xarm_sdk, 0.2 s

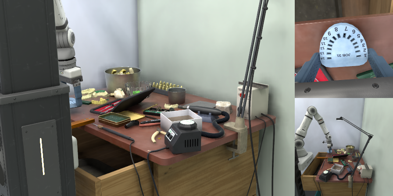R 294 -322 43, 1 -10 -100, 100 8 0, 81. Base. Camera -1098 339 469, 78 -56 -27, -58 -81 -2
arm.set_servo_cartesian([293.9, -321.5, 43.3, 179.7, 5.6, 94.6])
arm.set_gripper_position(627)
base.move(0.0, 0.0, 0.0)

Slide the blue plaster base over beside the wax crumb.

arm.set_servo_cartesian([240.1, -326.6, 43.9, 180.0, 5.7, 94.5])
arm.set_gripper_position(541)
base.move(0.1, 0.0, 0.0)
